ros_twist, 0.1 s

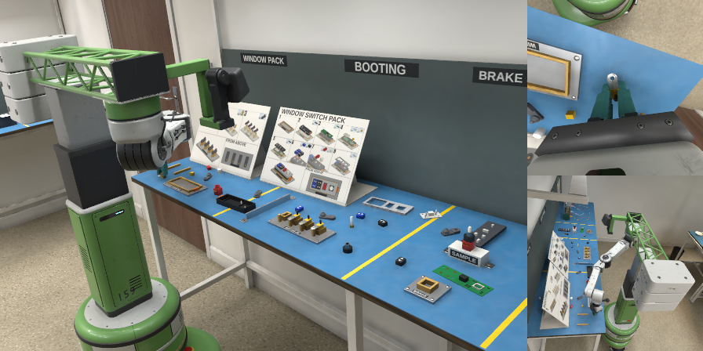R -251 340 879, 0 0 -100, -90 -44 0, 15. Base. Camera 1516 -553 1581, -72 59 -37, 66 75 -10

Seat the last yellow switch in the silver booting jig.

twist: {linear: {x: 0.000, y: 0.001, z: 0.028}, angular: {x: 0.00, y: 0.00, z: 0.00}}
gripper: {position: 0.000}
cmd_vel: {linear: {x: 0.000, y: 0.000}, angular: {z: 0.00}}
